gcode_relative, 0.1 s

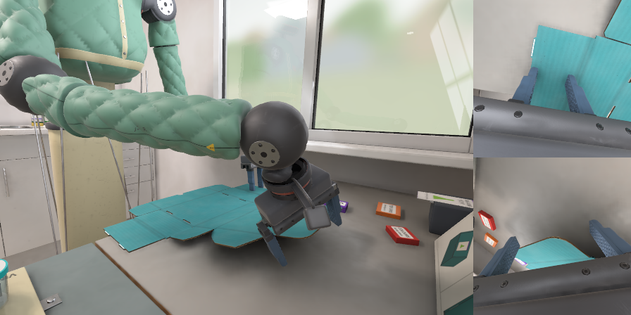R 917 10 804, 8 51 -86, -45 -75 -49, 110. L 582 325 756, 13 0 -99, 1 -100 0, 44. Base. Camera 1059 -353 1004, -64 75 -17, 76 65 2

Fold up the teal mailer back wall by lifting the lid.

T1 G91 G1 X-0.7 Y11.2 Z4.0 A3.5 B0.0 C0.0 S110.0
